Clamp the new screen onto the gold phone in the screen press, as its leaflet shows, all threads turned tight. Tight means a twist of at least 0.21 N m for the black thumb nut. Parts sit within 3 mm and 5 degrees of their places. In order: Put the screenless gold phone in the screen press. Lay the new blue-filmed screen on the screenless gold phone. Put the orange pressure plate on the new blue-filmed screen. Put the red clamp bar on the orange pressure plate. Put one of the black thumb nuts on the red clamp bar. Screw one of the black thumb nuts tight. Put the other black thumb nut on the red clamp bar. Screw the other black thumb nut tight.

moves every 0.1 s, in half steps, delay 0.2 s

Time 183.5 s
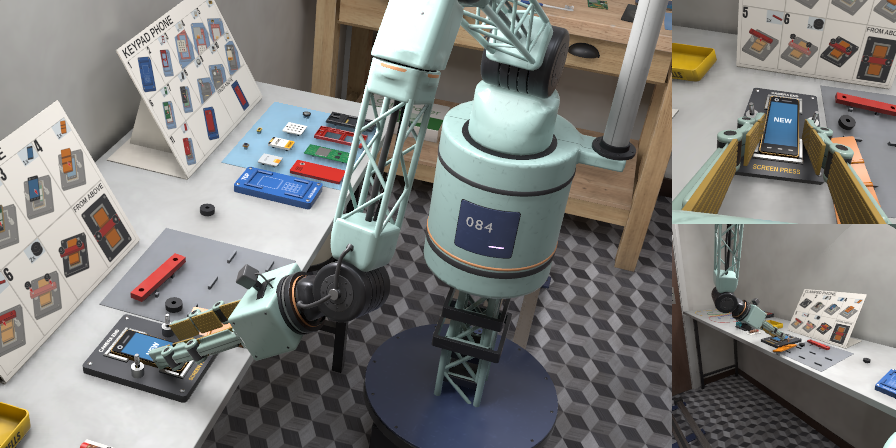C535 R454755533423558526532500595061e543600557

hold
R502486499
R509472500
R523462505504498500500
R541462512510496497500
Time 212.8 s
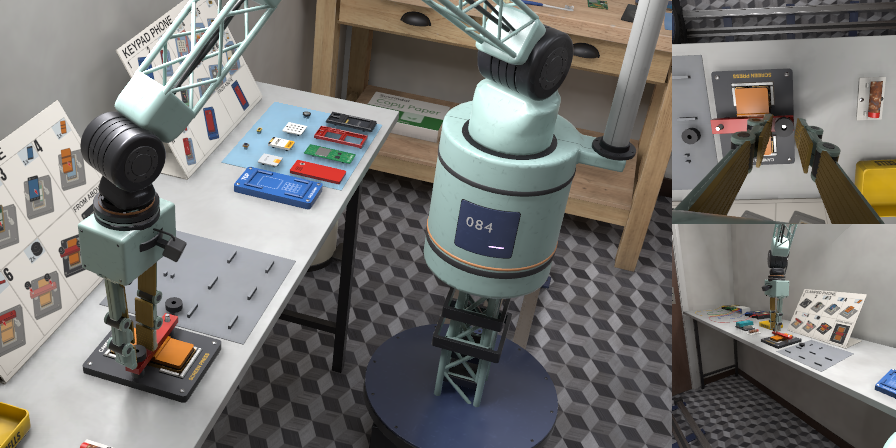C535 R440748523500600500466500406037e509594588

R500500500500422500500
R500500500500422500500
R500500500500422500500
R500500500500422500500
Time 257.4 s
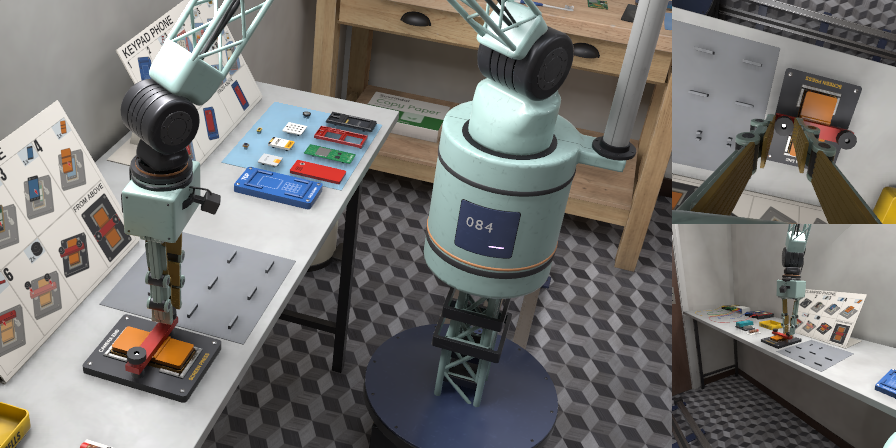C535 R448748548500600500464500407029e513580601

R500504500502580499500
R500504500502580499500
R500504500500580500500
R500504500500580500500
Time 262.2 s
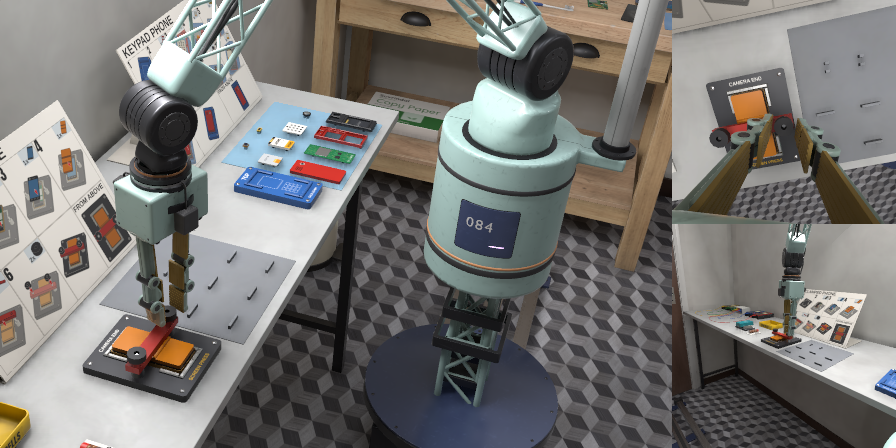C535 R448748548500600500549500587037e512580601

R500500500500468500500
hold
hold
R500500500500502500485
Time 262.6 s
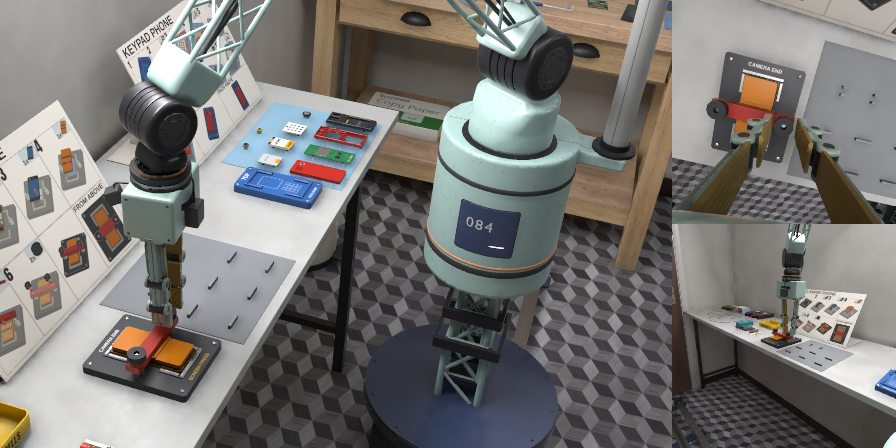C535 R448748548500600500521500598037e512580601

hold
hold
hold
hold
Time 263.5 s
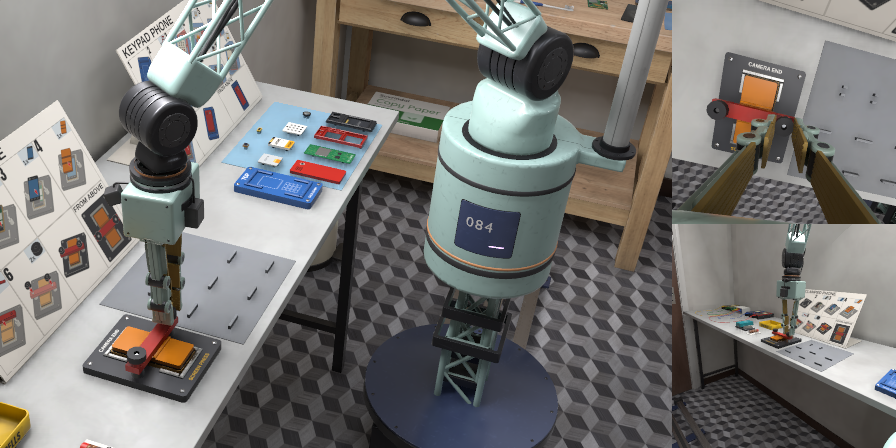C535 R448748548500600500522500598027e512580601

R501500502500578500500
R501500502500578500500
R501500502500578500500
R501500502500578500500
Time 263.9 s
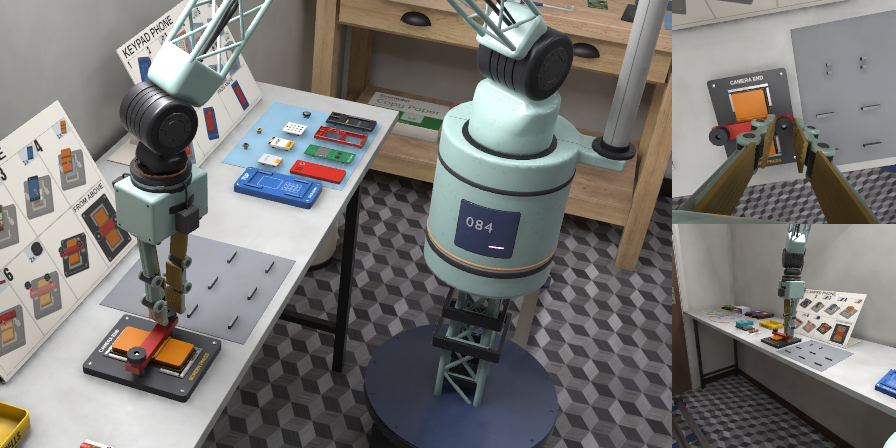C535 R448748548500600500570500571027e512580601

R501500502500578500500
R501500502500578500500
R501500502500578500500
R501500502500578500500
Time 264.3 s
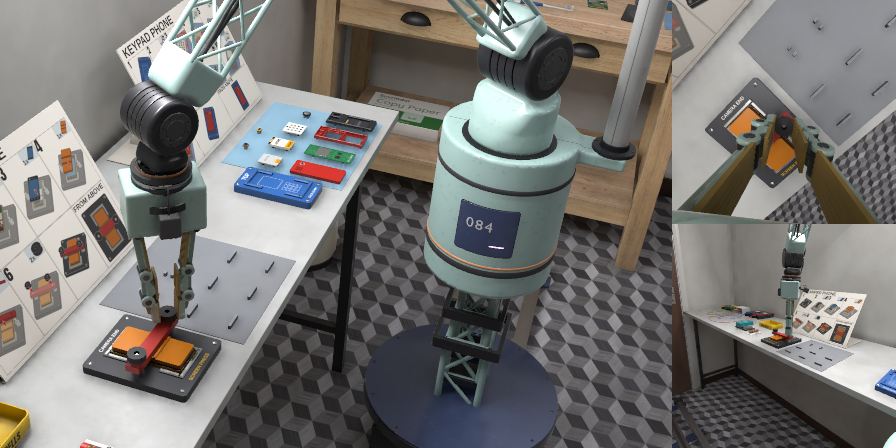C535 R448748548500600500598500518027e512580601

R501500502502580499500
R501500502502578499500
R501500502500578500500
R501500502500580500500
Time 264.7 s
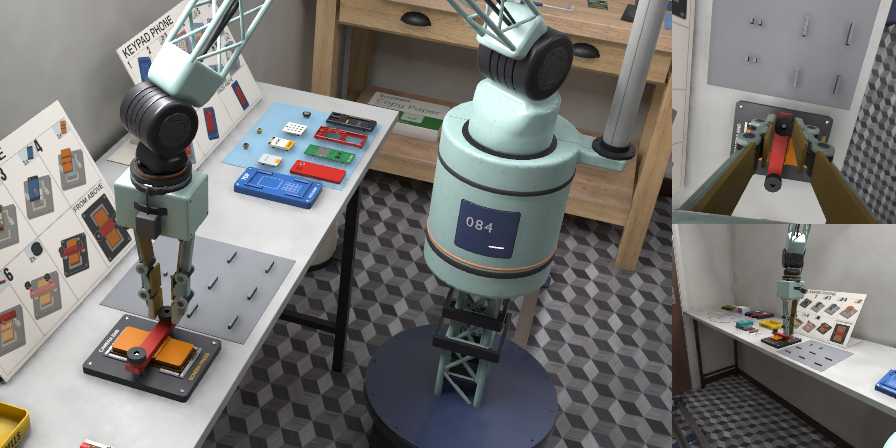C535 R448748548500600500591500459027e512580601

R501500502500578500500
R501500502500578500500
R501500502499578498500
R501500502501578497500
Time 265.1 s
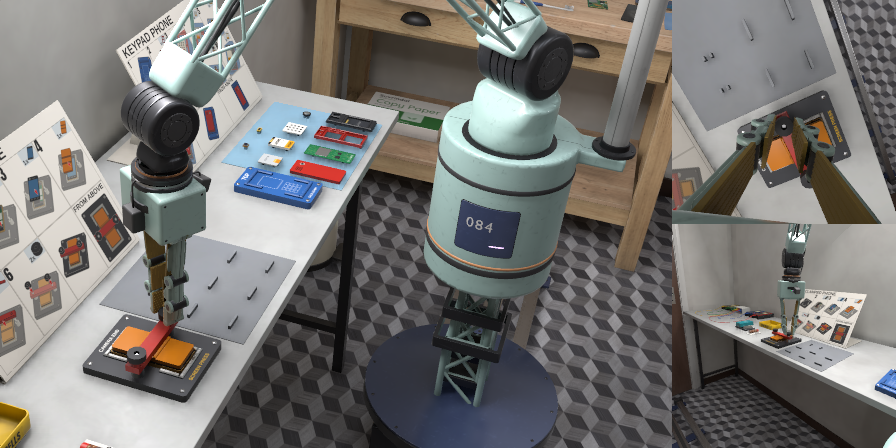C535 R448748548499600500551500414027e512580601

R501500502502578499500
R501500502500578500500
R501500502500578500500
R501500502499580498500
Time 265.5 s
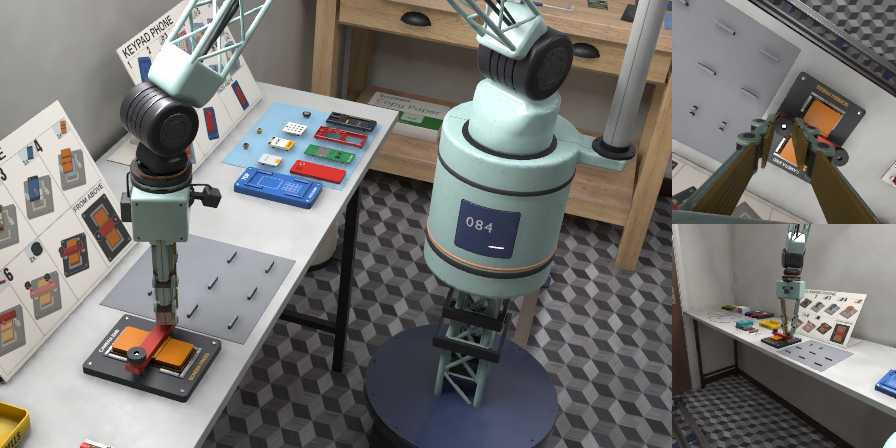C535 R448748548500600500493500400027e512580601

R501500502499578498500
R500500500500578500500
R500500500500578500500
R500500500500578500500
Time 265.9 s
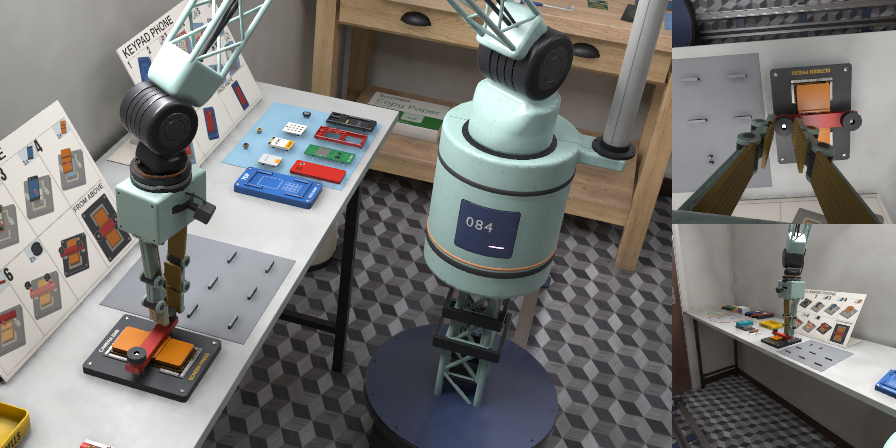C535 R448748548500600500437500423027e512580601

R500500500500578500500
R500500500500578500500
R500500500499578498500
R500500500500580500500
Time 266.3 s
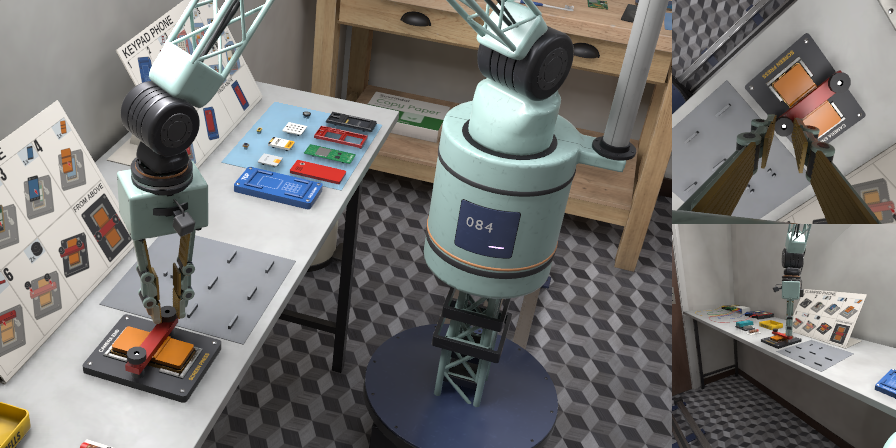C535 R448748548500600500404500473027e512580601

R500500500500578500500
R500500500500578500500
R500500500500578500500
R500500500500568500510
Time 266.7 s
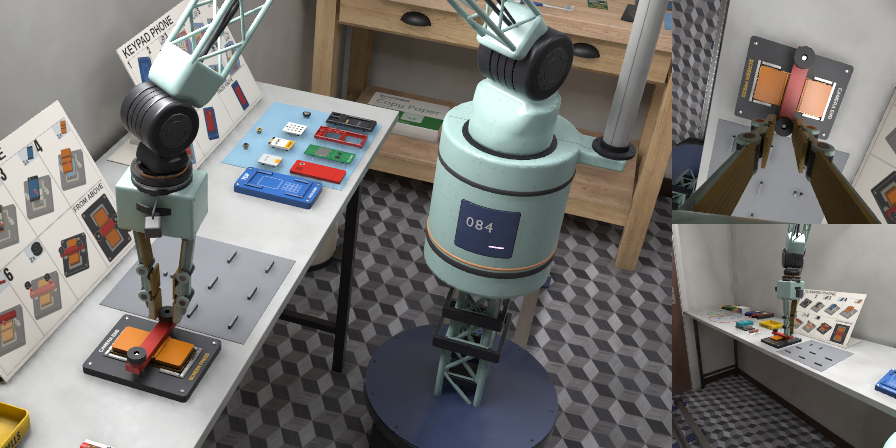C535 R448749548500600500406500533027e512580601

R500500500500538500500
hold
hold
R500500500500490500500
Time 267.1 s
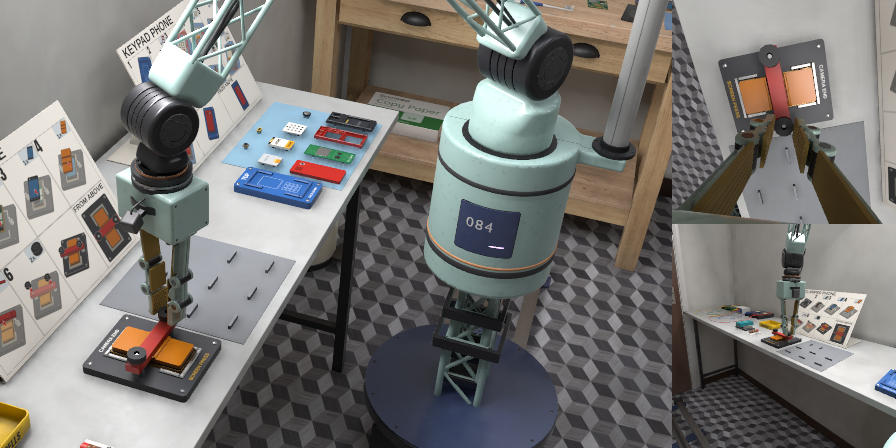C535 R448749548500600500421500561037e512580601

R500500500500460500500
R500500500500432500500
R500500500500422500500
R500500500500422500500
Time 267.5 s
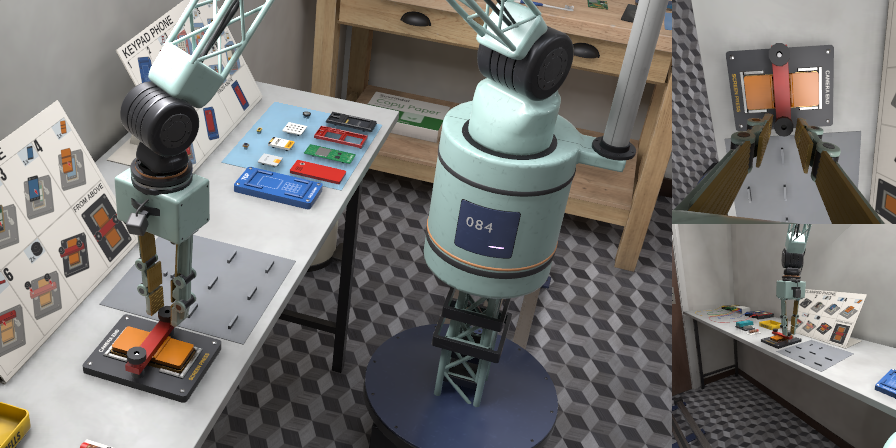C535 R448749548500600500407500536037e512580601

R500500500499422498500
R500500500499422498500
R500500500500422500500
R500500500500422500500
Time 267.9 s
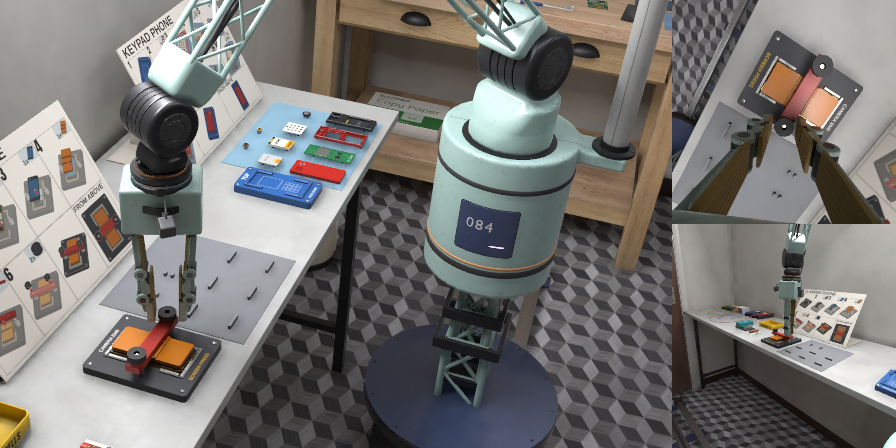C535 R448749548500600500403500476037e512580601

R500500500500422500500
R500500500500422500500
R500500500500422500500
R500500500500422500500
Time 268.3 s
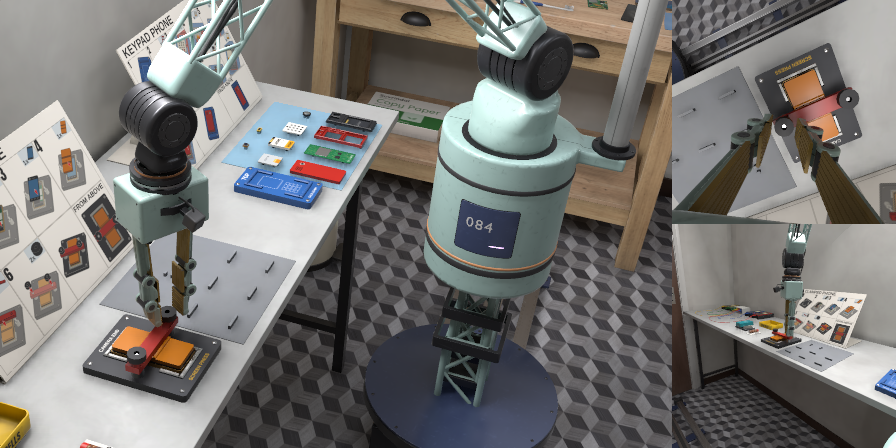C535 R448749548500600500434500425037e512580601

R500500500500422500500
R500500500500422500500
R500500500500422500500
R500500500500422500500
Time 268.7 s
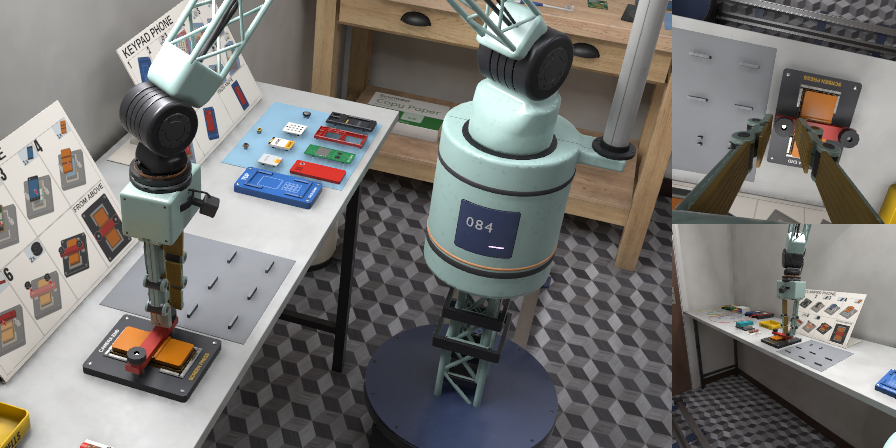C535 R448748548500600500489500401037e512580601

R500500500500422500500
R500500500500422500500
R500500500500422500500
R500500500500422500500
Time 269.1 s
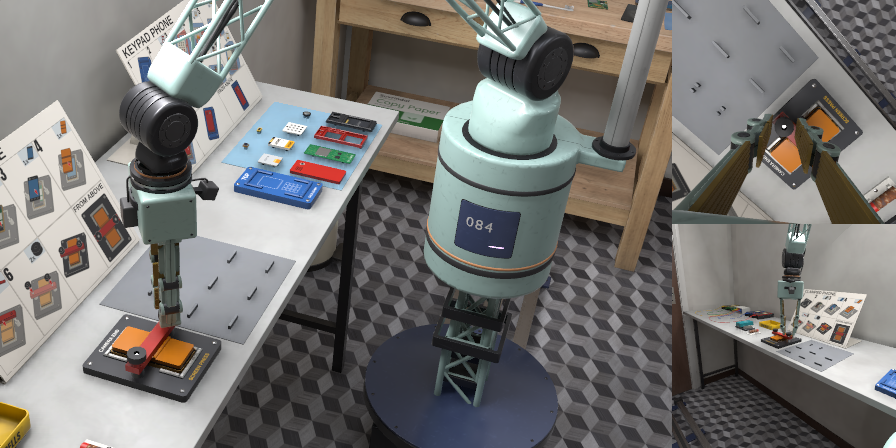C535 R448749548500600500547500412037e512581601

R500500500500422500500
R500500500500422500500
R500500500500422500500
R500500500500422500500
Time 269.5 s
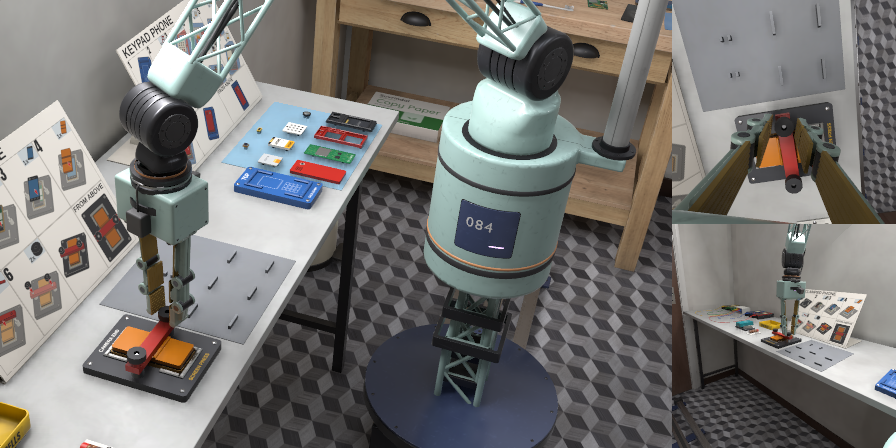C535 R448748548500600500589500455037e512580601

R500500500500422500500
R500500500500422500500
R500500500500422500500
R500500500500422500500
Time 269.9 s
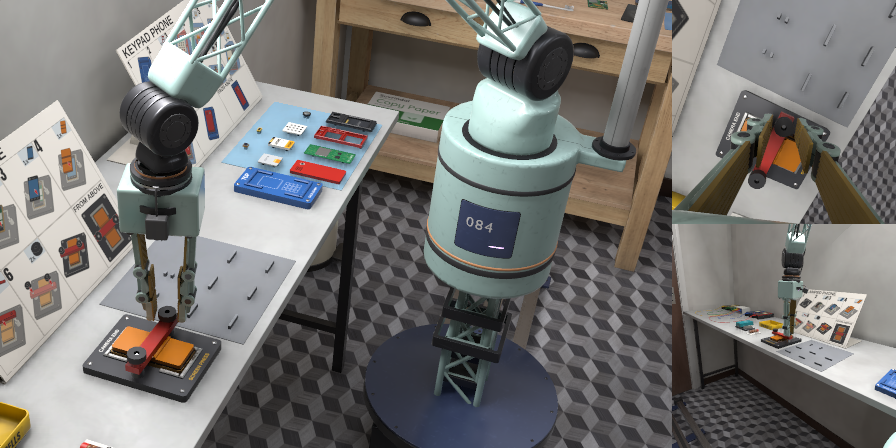C535 R448749548500600500599500514037e512580600

R500500500500422500500
R500500500500424500500
R500500500500422500500
R500500500500422500500
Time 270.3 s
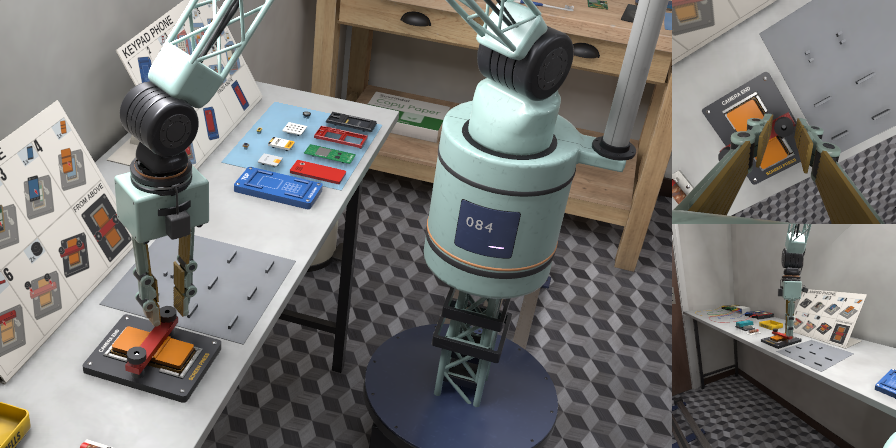C535 R448749548500600500573500568037e512580600

R500500500500422500500
R500500500499422498500
R500500500499422498500
R500500500500424500500
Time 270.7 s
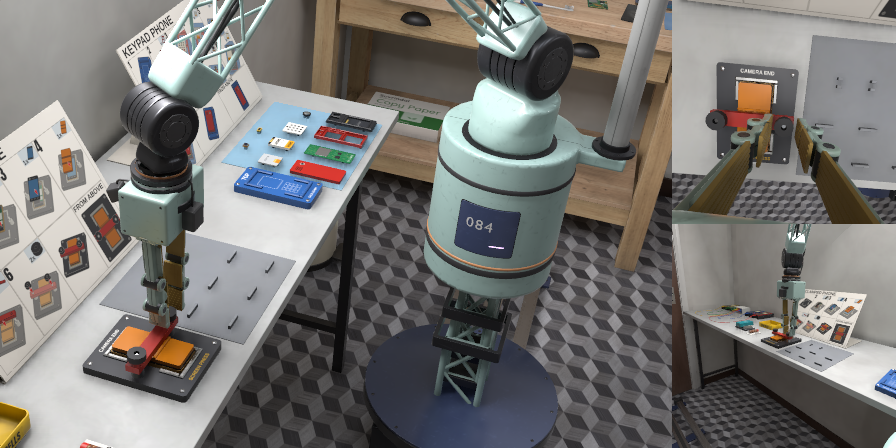C535 R448748548500600500521500598037e512581601

R500500500500450500500
R500500500500482500500
hold
R500500500500500500485
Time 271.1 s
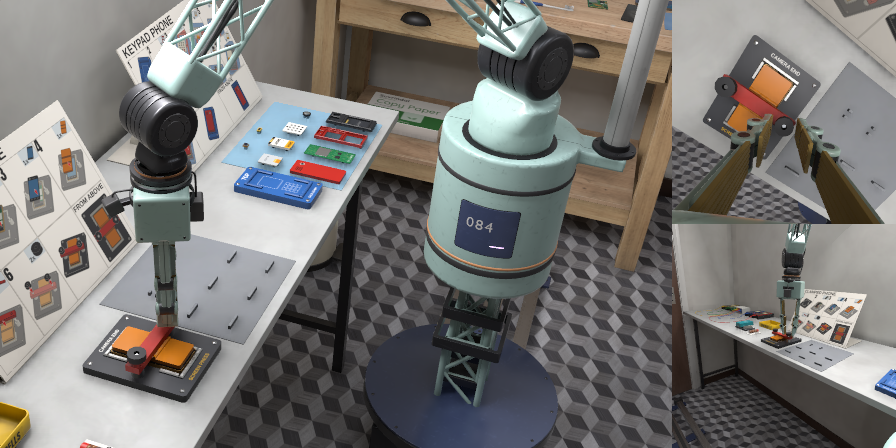C535 R448749548500600500483500599037e512581600

R500500500
hold
hold
hold
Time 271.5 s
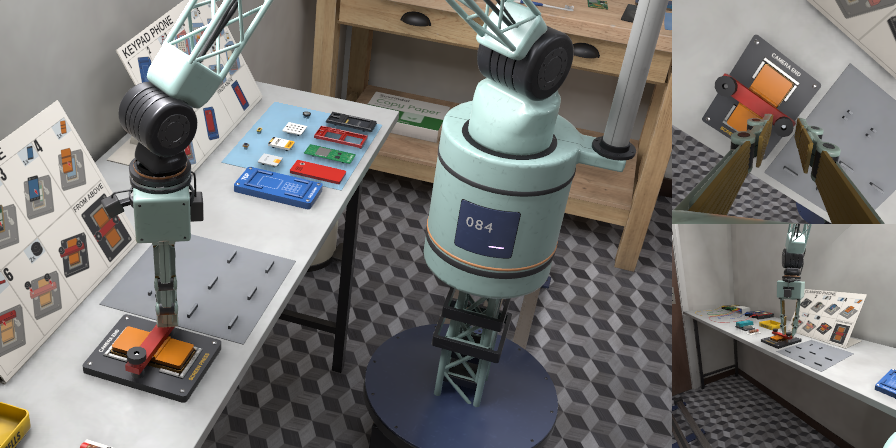C535 R448749548500600500483500599028e512581600

hold
R500500500500500500492
hold
hold
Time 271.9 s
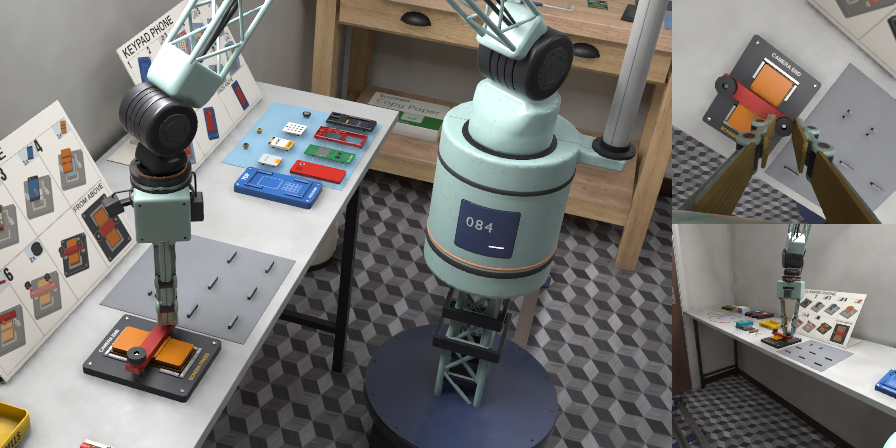C535 R448749548500600500483500599027e512581601

R500500500500534500500
R500500500500568500500
R500500500500578500500
R500500500500578500500
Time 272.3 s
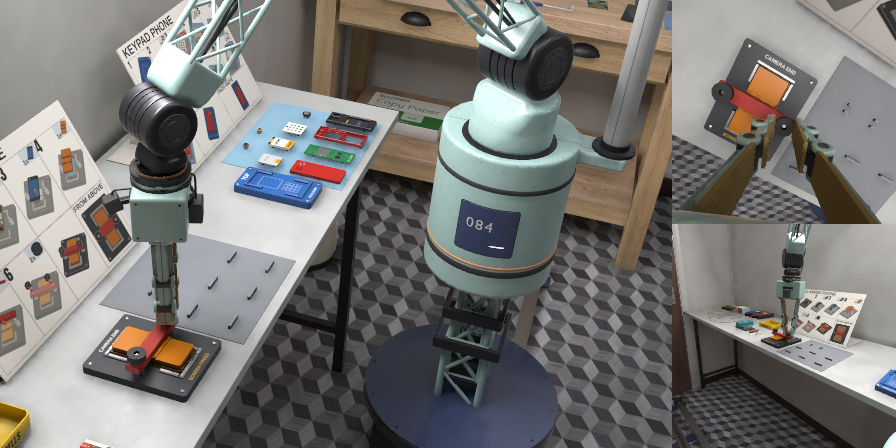C535 R448749548500600500509500600027e512581601

R500500500500578500500
R501500502500578500500
R501500502500578500500
R500500500500578500500
